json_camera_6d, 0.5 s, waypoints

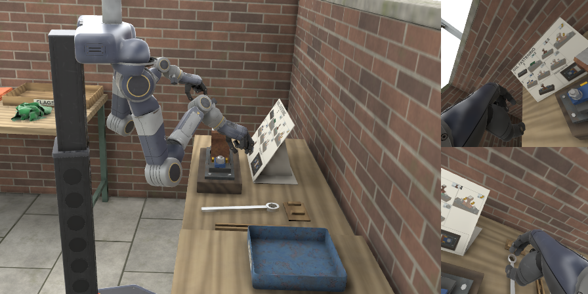R 75 11 1699, 17 83 53, 98 -8 -19, 27, tips 16 27 123, 24 68 125, 6 70 125, -10 41 65, -21 39 59. L -100 -225 2061, 22 75 62, -93 35 -9, 26, tips 15 -18 124, 15 -75 125, 6 -44 74, -10 -40 66, -21 -39 60. Base. Camera 820, 5 -93 -36
{"right": {"position": [0.075, 0.011, 1.699], "rotation": [0.121, -0.555, 0.823, 0.978, -0.076, -0.195], "gripper": 0.027, "thumb": [0.016, 0.027, 0.123], "index": [0.024, 0.068, 0.125], "middle": [0.006, 0.070, 0.125], "ring": [-0.010, 0.041, 0.065], "little": [-0.021, 0.039, 0.059]}, "left": {"position": [-0.100, -0.225, 2.061], "rotation": [0.288, 0.557, -0.779, -0.931, 0.352, -0.092], "gripper": 0.026, "thumb": [0.015, -0.018, 0.124], "index": [0.015, -0.075, 0.125], "middle": [0.006, -0.044, 0.074], "ring": [-0.010, -0.040, 0.066], "little": [-0.021, -0.039, 0.060]}, "base": [0.000, 0.000, 0.000]}

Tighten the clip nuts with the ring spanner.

{"right": {"position": [0.082, 0.090, 1.663], "rotation": [0.663, -0.455, 0.595, 0.732, 0.225, -0.643], "gripper": 0.034, "thumb": [0.015, 0.022, 0.124], "index": [0.024, 0.071, 0.125], "middle": [0.006, 0.071, 0.125], "ring": [-0.010, 0.041, 0.066], "little": [-0.021, 0.039, 0.059]}, "left": {"position": [-0.100, -0.225, 2.061], "rotation": [0.287, 0.556, -0.780, -0.932, 0.351, -0.093], "gripper": 0.027, "thumb": [0.015, -0.018, 0.124], "index": [0.015, -0.076, 0.125], "middle": [0.006, -0.044, 0.074], "ring": [-0.010, -0.040, 0.066], "little": [-0.021, -0.039, 0.060]}, "base": [0.000, 0.000, 0.000]}
